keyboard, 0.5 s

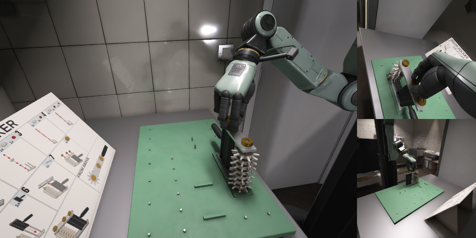R 149 232 412, 1 100 0, -68 1 -74, 17, tips 19 38 149, 31 73 150, 8 75 150, -13 48 74. Base. Camera 422, -2 46 89, 100 4 0

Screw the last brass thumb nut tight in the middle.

> e39 x15 thumb 1 2 -1 index 0 -2 -1 middle 1 -1 -1 ring 0 2 -5
